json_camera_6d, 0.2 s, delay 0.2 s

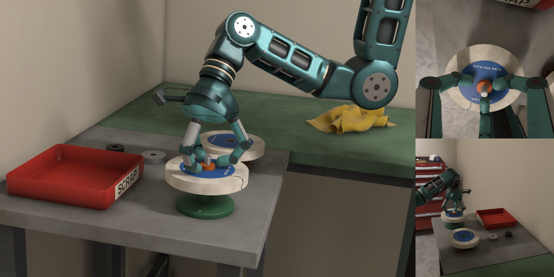R -1 49 996, -6 95 31, 57 -23 79, 36, tips 0 -31 141, 21 12 134, -21 12 134. Base. Camera 434, 6 -95 -31
{"arm": {"position": [-0.001, 0.049, 0.996], "rotation": [-0.823, -0.221, 0.524, 0.566, -0.226, 0.793], "gripper": 0.036, "thumb": [0.000, -0.031, 0.141], "index": [0.021, 0.012, 0.134], "middle": [-0.021, 0.012, 0.134]}, "base": [0.000, 0.000, 0.000]}

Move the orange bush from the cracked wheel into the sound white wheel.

{"arm": {"position": [-0.001, 0.054, 0.997], "rotation": [-0.822, -0.221, 0.524, 0.566, -0.226, 0.793], "gripper": 0.030, "thumb": [0.000, -0.028, 0.136], "index": [0.016, 0.009, 0.133], "middle": [-0.015, 0.010, 0.133]}, "base": [0.000, 0.000, 0.000]}
